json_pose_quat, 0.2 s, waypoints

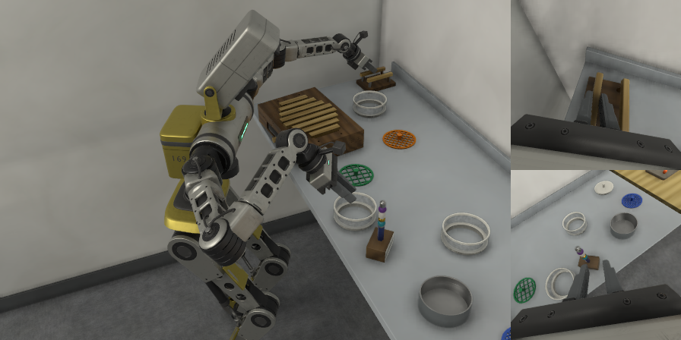R 441 -239 249, 66 6 -75, 9 -100 0, 26. L 446 773 59, 58 39 -72, 56 -83 0, 14. Base. Camera 520 -1333 1174, -22 76 -61, 97 21 -8
{"right": {"position": [0.441, -0.239, 0.249], "rotation": [0.016, -0.933, -0.043, -0.357], "gripper": 0.026}, "left": {"position": [0.446, 0.773, 0.059], "rotation": [0.111, -0.886, -0.270, -0.359], "gripper": 0.014}, "base": [0.000, 0.000, 0.000]}

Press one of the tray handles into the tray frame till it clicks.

{"right": {"rotation": [0.015, -0.933, -0.037, -0.357]}, "left": {"position": [0.446, 0.773, 0.063], "gripper": 0.000}}
